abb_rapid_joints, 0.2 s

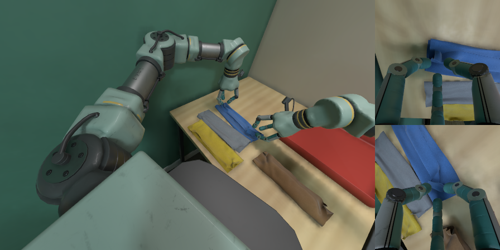R joints 96 26 -102 98 -96 56 -37, 530 23 56, 11 51 -85, 5 -86 -51, 25, tips 0 -20 147, 18 10 147, -18 10 147. L joints 100 33 -106 76 -109 94 -60, 610 231 55, 7 -2 -100, 30 -95 4, 25, tips 0 21 147, 18 -11 146, -18 -10 147. Torso joints 251. Base. Camera 86 50 482, 49 41 -77, 64 -77 0
T_ROB_R: MoveAbsJ [96.2,25.6,-102.3,97.5,-95.9,56.4,-37.4], vmax, fine, tool0;
T_ROB_R: g_MoveTo 25.0;
T_ROB_R: Set_thumb [0.0,-20.5,146.6];
T_ROB_R: Set_index [17.8,10.2,146.8];
T_ROB_R: Set_middle [-17.7,10.4,146.7];
T_ROB_L: MoveAbsJ [100.1,33.3,-105.5,75.7,-109.4,93.7,-59.9], vmax, fine, tool0;
T_ROB_L: g_MoveTo 25.5;
T_ROB_L: Set_thumb [0.0,20.7,146.8];
T_ROB_L: Set_index [18.1,-10.6,146.4];
T_ROB_L: Set_middle [-17.7,-10.4,146.7];
Set_torso [251.1];
Set_base [0.0,0.0,0.0];

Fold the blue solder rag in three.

T_ROB_R: MoveAbsJ [97.8,24.9,-102.3,96.5,-95.3,58.5,-36.7], vmax, fine, tool0;
T_ROB_R: g_MoveTo 24.7;
T_ROB_R: Set_thumb [0.0,-19.7,147.1];
T_ROB_R: Set_index [17.9,10.3,146.8];
T_ROB_R: Set_middle [-17.8,10.4,146.6];
T_ROB_L: MoveAbsJ [100.9,32.6,-105.6,74.2,-109.1,94.9,-59.7], vmax, fine, tool0;
T_ROB_L: g_MoveTo 25.7;
T_ROB_L: Set_index [18.3,-10.5,146.3];
T_ROB_L: Set_middle [-17.9,-10.4,146.7];
Set_base [0.0,-0.1,0.0];
